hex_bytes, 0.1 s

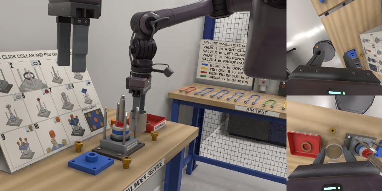R 5 272 974, 0 100 1, -23 1 -97, 56. L -117 66 521, 0 100 0, -54 0 84, 62. Base. Camera 358, 2 21 98, 100 -8 0

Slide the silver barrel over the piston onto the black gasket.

7FE81E6E081981284793D800800800800800800703800800800
